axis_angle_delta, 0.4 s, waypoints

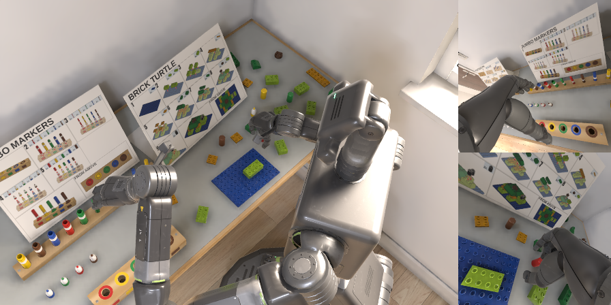R 246 -331 72, 1 1 -100, 79 -62 0, 31, tips 15 15 124, 15 78 126, 6 43 74, -10 41 65, -21 40 59. L 469 136 336, 0 0 -100, -100 0 0, 96, tips 15 12 123, 21 -106 124, 4 -106 125, -13 -107 122, -28 -104 102. Base. Camera 92 596 1455, 14 -51 -85, -95 -32 4

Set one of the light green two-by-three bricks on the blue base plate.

right position: 1.8 -15.0 0.5; rotation: -0.03 0.04 -1.00 13.8; thumb: 0.0 0.0 0.0; index: 0.0 0.0 0.0; middle: 0.0 0.0 0.0; ring: 0.0 -0.1 0.1; little: 0.0 -0.1 0.1
left position: 0.0 0.0 0.0
base: 0.0 0.0 0.0
